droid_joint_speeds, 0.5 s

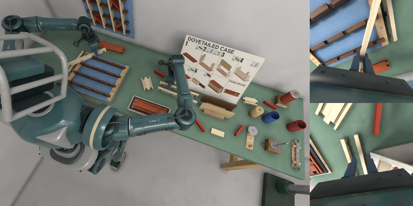R joints 92 65 -92 92 -89 89 -64, 477 -384 931, 0 1 -100, 100 0 0, 28. L joints 101 30 -101 92 -80 84 23, 487 116 959, 0 -1 -100, 61 79 0, 11. Torso joints 365. Base. Camera -62 -432 1783, 40 10 -91, 35 -94 6

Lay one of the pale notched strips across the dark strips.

[0.00, 0.00, 0.00, 0.00, 0.00, 0.00, 0.00, 0.74, 0.03, 0.03, -0.04, 0.34, -0.02, -0.08, 1.33, 1.00, 0.000, 0.000, 0.000, 0.000]
